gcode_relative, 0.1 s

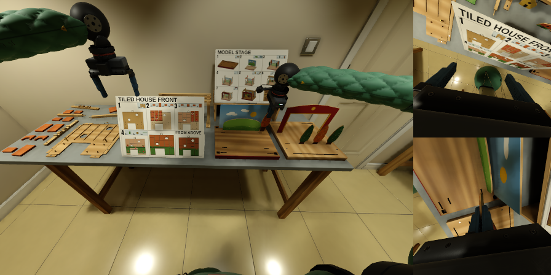R 730 -385 140, 16 -3 -99, 98 -12 16, 3. L 687 275 298, 0 0 -100, 0 -100 0, 110. Base. Camera 146 -8 517, 75 -7 -65, -9 -100 0

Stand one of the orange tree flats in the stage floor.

T1 G91 G1 X1.2 Y0.9 Z-4.2 A0.4 B-0.4 C0.0 S0.0
